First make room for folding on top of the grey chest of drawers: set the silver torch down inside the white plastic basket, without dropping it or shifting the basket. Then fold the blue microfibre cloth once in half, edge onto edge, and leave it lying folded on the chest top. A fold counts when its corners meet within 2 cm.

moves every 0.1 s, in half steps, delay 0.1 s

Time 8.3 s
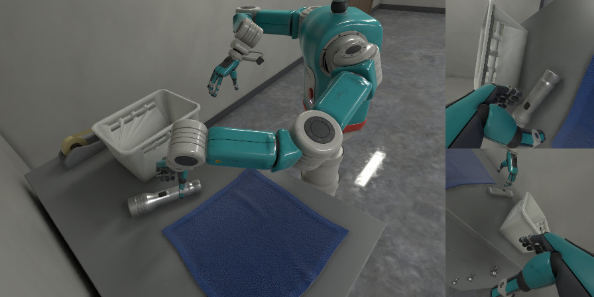C541 R489590413488599492417486445063t510492581i514569582m503570583r492570580l481569568e513563480 L459599337478595480546492412052t510500582i514438583m503438583r492438580l482437571e525572333

L482504515495512502500
L495500509497506501500
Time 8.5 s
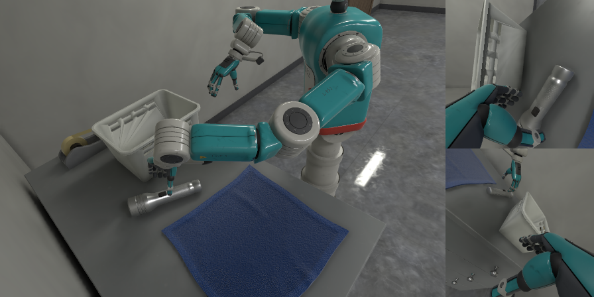C541 R489590413488599492417486445063t510492581i514569582m503570583r492570580l481569568e512563480 L455600340476595479538490408052t510500582i514438583m503438583r492438580l482437571e519571339

hold
hold
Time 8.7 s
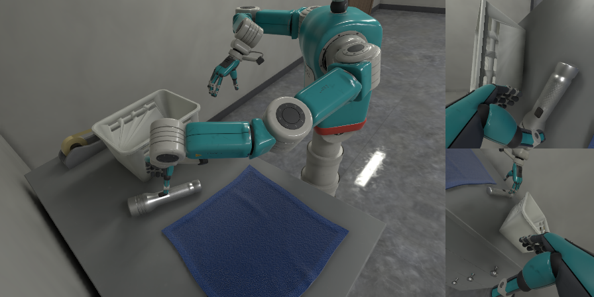C541 R489590413488599492417486445063t510492581i514569582m503570583r492570580l481569568e512563480 L453600341475594479536489407052t510500582i514438583m503438583r492438580l482437571e517570341

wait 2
L507500504
L510500503
